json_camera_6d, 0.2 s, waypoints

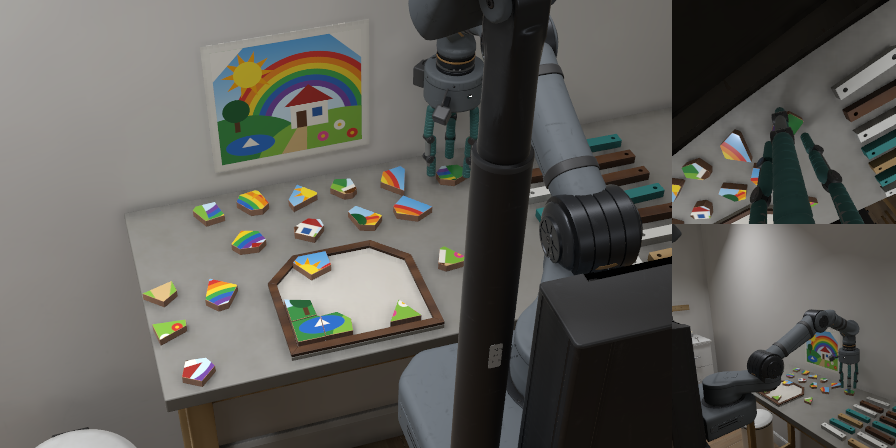R 198 -107 1878, 2 76 64, 91 -28 31, 55. Base. Camera 1947, -2 -76 -64
{"arm": {"position": [0.198, -0.107, 1.878], "rotation": [-0.420, -0.579, 0.699, 0.907, -0.284, 0.310], "gripper": 0.055}, "base": [0.000, 0.000, 0.000]}

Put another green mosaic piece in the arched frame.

{"arm": {"position": [0.199, -0.100, 1.883], "rotation": [-0.420, -0.579, 0.699, 0.907, -0.284, 0.310], "gripper": 0.055}, "base": [0.000, 0.000, 0.000]}
